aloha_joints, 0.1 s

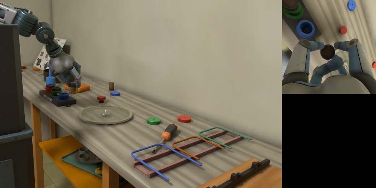R joints 16 114 -9 130 -34 36 57, 135 -395 121, 17 -51 -85, -95 -32 0, 42, tips 0 -32 158, 33 0 157, 0 28 158, 24 0 98. Torso joints 535. Base. Camera -947 62 370, 76 -60 -24, -61 -79 4
[0.277, 1.995, -0.154, 2.261, -0.594, 0.625, 0.996, 0.26, 0.000, -0.032, 0.158, 0.033, 0.000, 0.157, 0.000, 0.028, 0.158, 0.024, 0.000, 0.098, 0.535, 0.000, 0.000, 0.000]

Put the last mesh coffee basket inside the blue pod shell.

[0.210, 1.918, -0.170, 2.278, -0.585, 0.621, 1.004, 0.17, 0.000, -0.024, 0.155, 0.033, 0.000, 0.158, 0.000, 0.017, 0.155, 0.023, 0.000, 0.098, 0.535, 0.000, 0.000, 0.000]
